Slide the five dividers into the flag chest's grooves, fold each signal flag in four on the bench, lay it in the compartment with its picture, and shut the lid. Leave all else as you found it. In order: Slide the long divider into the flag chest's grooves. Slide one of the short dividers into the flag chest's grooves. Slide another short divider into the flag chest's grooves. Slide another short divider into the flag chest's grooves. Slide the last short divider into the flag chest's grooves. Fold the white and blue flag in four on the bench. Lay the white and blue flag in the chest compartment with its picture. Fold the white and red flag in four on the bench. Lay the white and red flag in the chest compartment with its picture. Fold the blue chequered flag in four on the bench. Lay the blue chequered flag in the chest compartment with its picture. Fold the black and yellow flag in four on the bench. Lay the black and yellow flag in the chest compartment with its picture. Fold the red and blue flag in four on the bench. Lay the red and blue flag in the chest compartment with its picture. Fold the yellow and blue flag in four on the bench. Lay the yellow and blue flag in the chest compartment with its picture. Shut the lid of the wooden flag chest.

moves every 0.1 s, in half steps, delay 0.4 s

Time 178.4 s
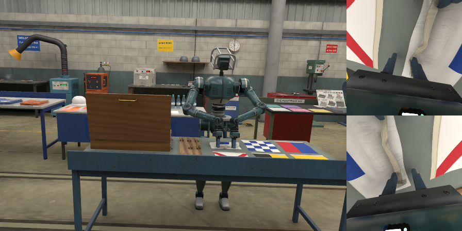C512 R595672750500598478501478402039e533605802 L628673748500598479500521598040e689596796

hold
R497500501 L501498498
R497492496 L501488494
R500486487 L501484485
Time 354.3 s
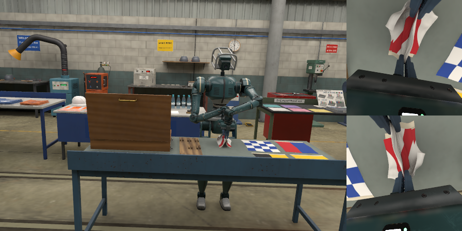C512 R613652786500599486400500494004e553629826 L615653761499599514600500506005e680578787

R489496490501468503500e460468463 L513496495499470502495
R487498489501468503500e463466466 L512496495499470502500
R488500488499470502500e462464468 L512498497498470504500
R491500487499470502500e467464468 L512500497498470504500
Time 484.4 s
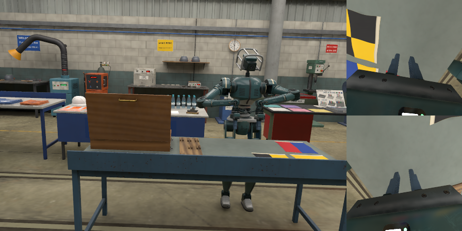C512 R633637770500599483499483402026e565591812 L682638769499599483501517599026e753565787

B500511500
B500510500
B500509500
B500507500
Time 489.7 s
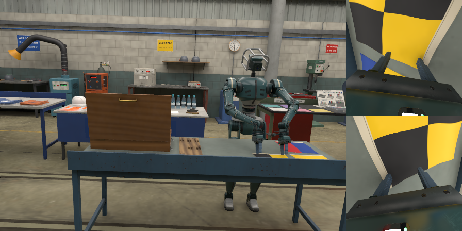C512 R667668714498591458495458409070e623600795 L715670711498591458504542591070e755586789

L500504500
R499506497
L501506498
hold
R500506500
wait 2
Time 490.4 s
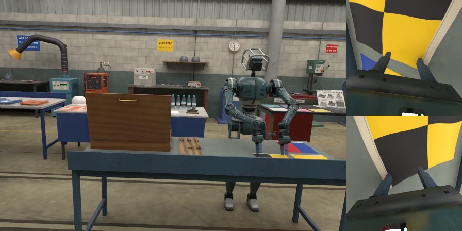C512 R667668714498591458495458409070e624600795 L715670711498591458505542591070e754586789

R500506509 L500506509
R499506520 L499506520
R498506532 L501506534
R497506543 L500506545
R498506555502498501500 L501506556500498500500
R498506564 L502506565
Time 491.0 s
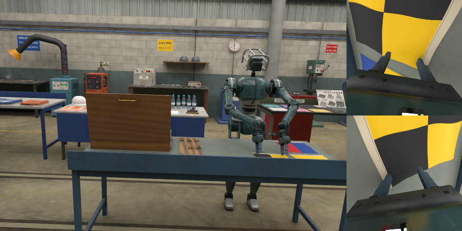C512 R667668715498591458495458410070e622601796 L715670712498591458504542591070e756586789

R499506566500498500500 L502508570500498500500
R498504568500498500500 L501508572e538496509
R498506568 L503508572502498501500e533496510
R499506566502498501500 L503508571502496501500e531500510
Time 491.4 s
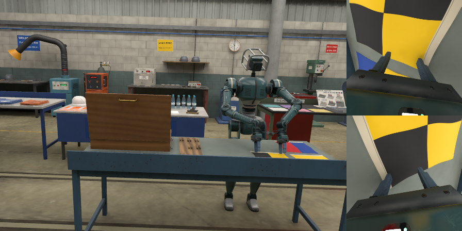C512 R666668725498591458496458409070e613604800 L715670722498591458504542591070e765584791

R499504566 L502508570
R498504568500498500500 L501510572
R498504568500498500500 L503510572501498498500
R498504568502498501500 L504510573
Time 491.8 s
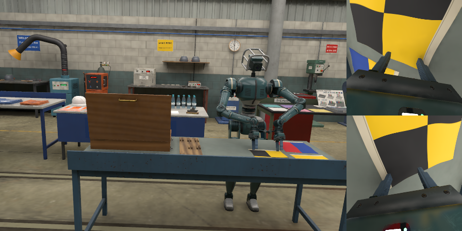C512 R666669737499590457497457410070e606606804 L714670735499591458503542590070e771583792

R498504568502498501500 L503510572500498500500
R499504566e479504521 L503510572500496500500
R499504557500498500500 L502512563
R499504548 L501512552
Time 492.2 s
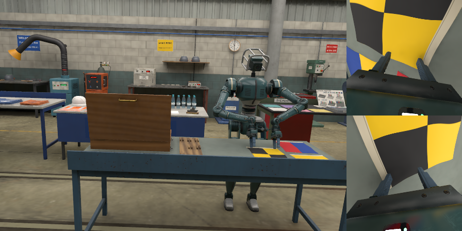C512 R666669753500590457499457410070e599609810 L714670752500591457501543591070e778585796

R500504536 L502512541502498501500e505506504
R498504526 L503512530
R497504514 L505512518
hold
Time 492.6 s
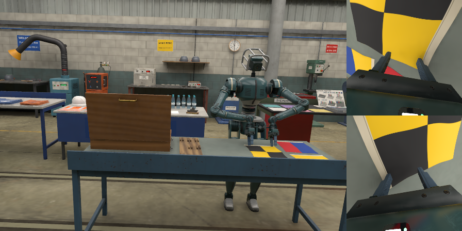C512 R665669765500590457500457410070e595610814 L714670764500590457500543590069e780587798

hold
L503512504
R499502502 L503510504501500498500
R499494502502500501500 L502500505
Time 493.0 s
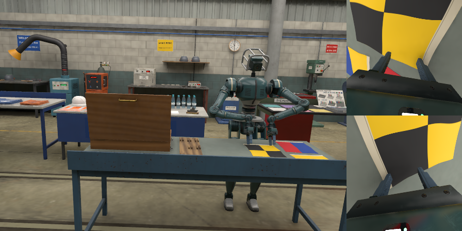C512 R665669770501590457500457410070e594611816 L714670770500590457499543590069e781587798

R500486500504500502500 L503490504503502499500
R501478489509500500500 L503480490507502499500
R502478479515500501500 L501476476514502498500
R500490460524500501500 L500488460523500498500
R500502445529500501500 L502500445530498499500
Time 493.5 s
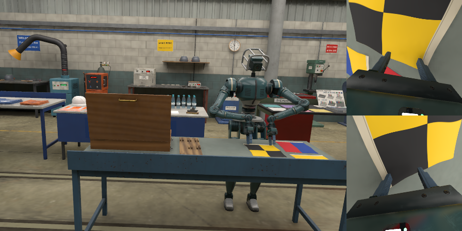C512 R665668771500591458500458409070e593611816 L714670771500591459500541591070e781587798

R500508436531500500500 L501506438531498500500
R501510438531498500500 L500508440531498500500
R502506445528498498500 L499506446527500500500
R501506456522498500500 L499506457522500500500
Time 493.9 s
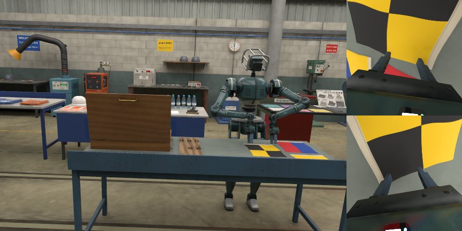C512 R665665762499597474500474403070e598607809 L714666762501597474500526597070e779581795

R500504469518500500500 L500506469518500500500
R501504476512500499500 L500502478512500499500
R500502487504500500500 L501502489504500500500
hold
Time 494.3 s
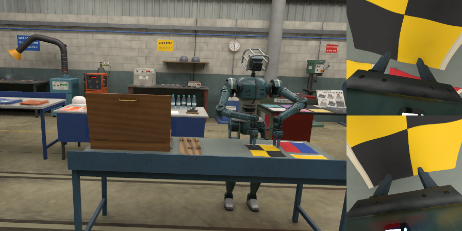C512 R666666751500600493501493400070e606604802 L715668752501600493499507600070e773581792

hold
hold
R498508499 L500504500500498500500
R499514497 L500510500
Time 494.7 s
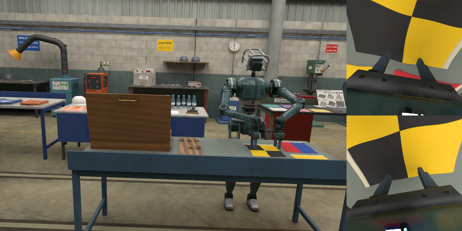C512 R666667747500600501502501400070e612602799 L715668748501600500499500600070e768583791

R501520498500498500500 L500518500500498500500
R501522498 L500520500500496500500
R501522498500498500500 L500518500
R501516498 L500512500
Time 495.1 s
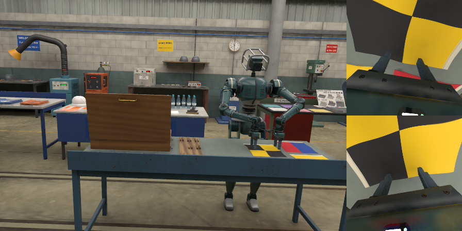C512 R666668747500600500501500400070e612603799 L715669748501600500498500600070e768583791

L500506500
R500502500
hold
hold
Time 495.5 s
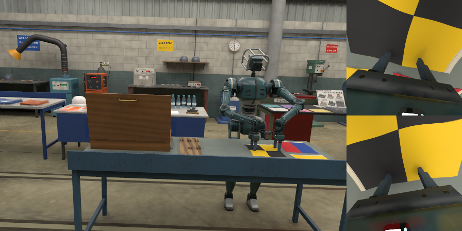C512 R666673747500600500503500400070e614604799 L715673748500600500497500600070e766585791

R500502500 L500502500
R500504500 L500506500
R500506500 L500508500
R500508500 L500506500
L500506500
L500508500
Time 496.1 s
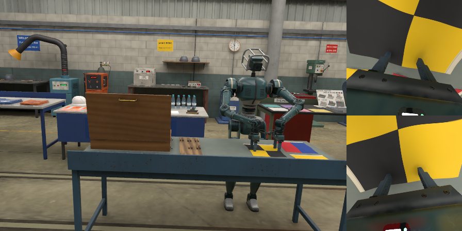C512 R666673747500600500503500400070e615604799 L715673748501600500497500600070e766586791

L500508500
L500510500
hold
hold
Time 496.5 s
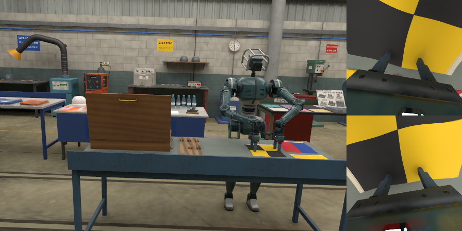C512 R666673746499600500503500400070e615604799 L715675748501600500497500600070e766586791

R499508502501500498490 L500508500499498502490
R499508502501500498490 L500508500499500502490
R499508502503500499490 L500506500500500500490
R499508502502500501490
R499508502502500501490
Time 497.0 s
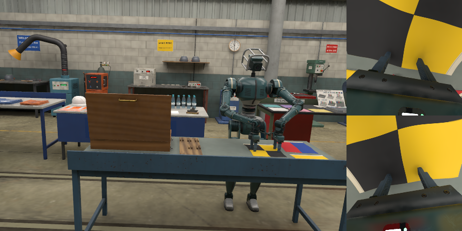C512 R666673746500600499503499400069e615604799 L715675748501600501497499600070e765587791

R499508502502500501496 L500508500
L501508498499500502490
L501506498500500500490
L500506500500500500490
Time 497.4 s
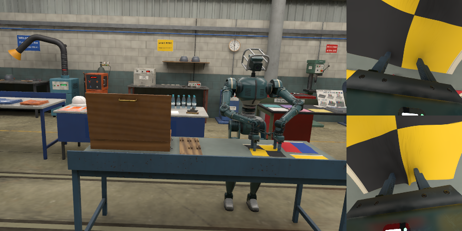C512 R666673746500600499503499400049e614605800 L715675748500600501496499600070e765587791

L500508500
L502508501500500500497
hold
hold
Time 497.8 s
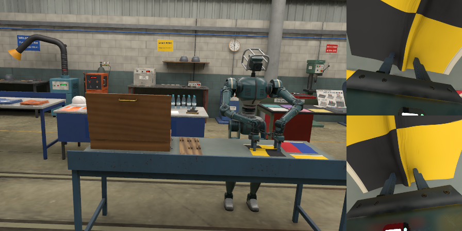C512 R666673746500600499503499400046e615604799 L715675748500600501497499600047e765587791

hold
R499508502503500499490 L503506499500500500490
R497508501503500499490 L503506499500500500490
R497508501502500501490 L500508500500500500490
R498508504502500501490
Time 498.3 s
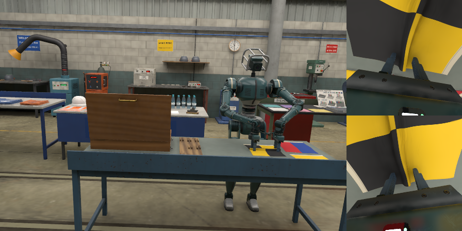C512 R666673746500600499503499400046e615604799 L714675748500600501497499600044e765587791

R499508502500500500490 L502508501500498500497
R499508502501500498496
L502506501500500500500
R497508501502500501500
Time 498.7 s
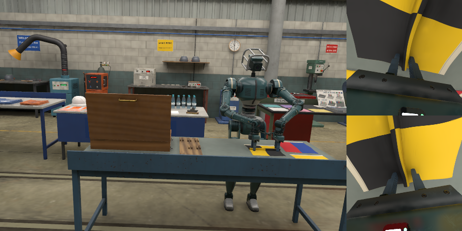C512 R666673746500600499503499400032e615604799 L715675748500600500497500600025e765587791

hold
hold
R497508501502500501490 L500508500500500500490
R497508501502500501490 L502508501500500500490
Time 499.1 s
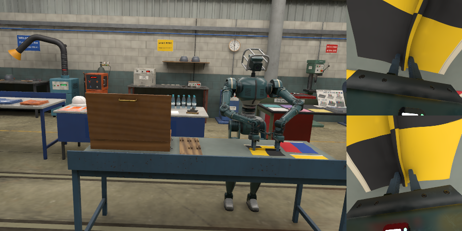C512 R666673746500600499503499400024e615605800 L715675748500600500496500600023e766587791

R499508502501500498492 L502506501500500500490
R499506502501500498493 L503506499500500500493
R499508502502500501495 L503508499500500500494
R499508502502500501495 L503508499500500500495
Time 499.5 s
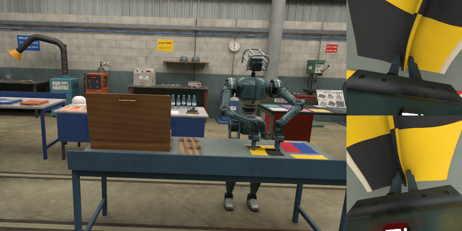C512 R666673746500600499503499400015e615604799 L714675748500600500496500600018e766587791

R499508502502500501495 L503506499
hold
hold
R499506502
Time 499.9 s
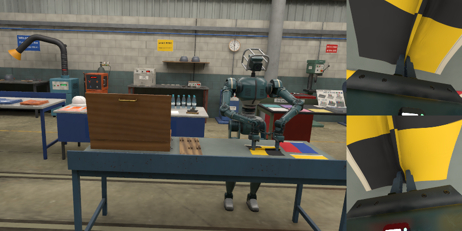C512 R666673746500600500503500400011e615604799 L714675748500600500497500600003e766587791

hold
hold
R499506502500500500508 L503506499500500500508
hold
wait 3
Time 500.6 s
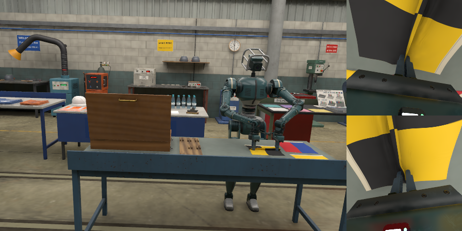C512 R666673746500600499503500400011e615604799 L714675748500600500497500600003e766587791

R497498501 L503496499
R498488504 L502486501
R498474504500502500508 L500470500
R497460501500502500508 L500456500498500499500
R497446501 L499444502
R498436504500502500508 L501436503
